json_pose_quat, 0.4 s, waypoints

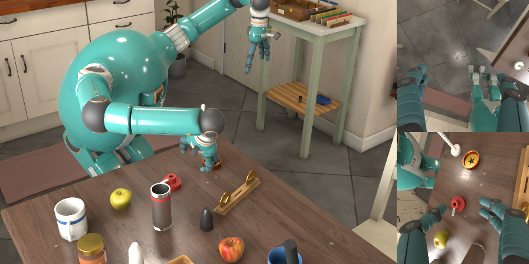R 501 -259 137, -44 36 -82, 89 7 -45, 61, tips 0 -40 146, 12 39 147, -12 38 147. L 439 271 239, 0 0 -100, 0 -100 0, 126, tips 0 75 145, 12 -74 147, -12 -74 147. Base. Camera 1125 -1238 922, -45 73 -51, 85 53 0
{"right": {"position": [0.501, -0.259, 0.137], "rotation": [0.297, -0.680, -0.670, 0.033], "gripper": 0.061, "thumb": [0.000, -0.040, 0.146], "index": [0.012, 0.039, 0.147], "middle": [-0.012, 0.038, 0.147]}, "left": {"position": [0.439, 0.271, 0.239], "rotation": [0.000, 1.000, 0.001, 0.000], "gripper": 0.126, "thumb": [0.000, 0.075, 0.145], "index": [0.012, -0.074, 0.147], "middle": [-0.012, -0.074, 0.147]}, "base": [0.000, 0.000, 0.000]}

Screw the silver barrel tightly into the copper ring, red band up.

{"right": {"position": [0.499, -0.323, 0.157], "rotation": [0.166, -0.373, -0.912, -0.044], "gripper": 0.066, "thumb": [0.000, -0.042, 0.146], "index": [0.012, 0.041, 0.147], "middle": [-0.012, 0.041, 0.147]}, "left": {"position": [0.439, 0.271, 0.240]}}
